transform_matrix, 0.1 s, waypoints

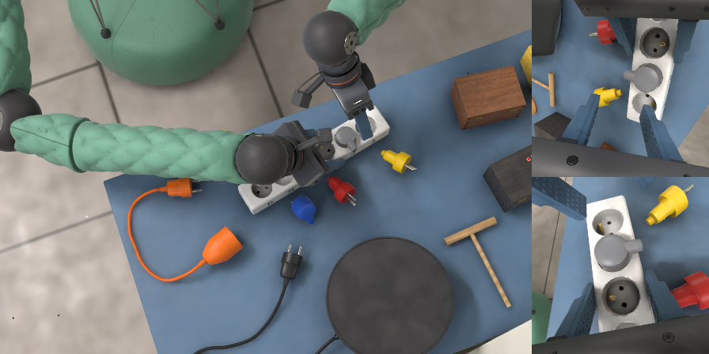R 854 131 835, -9 63 -77, 99 14 0, 55. L 852 192 910, 44 10 -89, -90 3 -44, 48. Camera 1304 -104 2395, -28 7 -96, 39 92 -5
right matrix: -0.112 0.990 -0.086 0.854 0.766 0.141 0.627 0.131 0.633 0.004 -0.774 0.835; gripper: 0.055
left matrix: 0.016 -0.896 0.443 0.852 -0.994 0.032 0.100 0.192 -0.104 -0.442 -0.891 0.910; gripper: 0.048

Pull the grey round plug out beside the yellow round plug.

right matrix: -0.106 0.990 -0.088 0.854 0.774 0.138 0.619 0.131 0.625 -0.002 -0.781 0.833; gripper: 0.045
left matrix: 0.263 -0.853 0.450 0.841 -0.959 -0.280 0.030 0.178 0.100 -0.440 -0.892 0.907
